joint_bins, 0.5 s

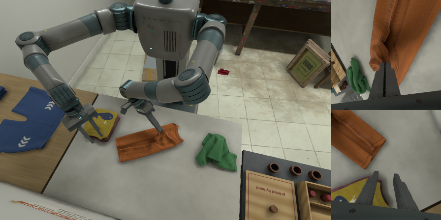R joints 94 45 -95 103 -91 69 -1, 657 -193 118, 20 24 -95, 86 -51 5, 37. L joints 100 0 -119 110 -95 101 78, 515 77 56, 29 60 -74, -40 -63 -66, 2. Torso joints 648. Base. Camera 878 220 875, -50 -15 -85, -25 97 -2

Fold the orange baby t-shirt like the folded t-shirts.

128 128 128 128 128 128 128 73 123 120 119 126 123 128 145 0 129 128 128 128
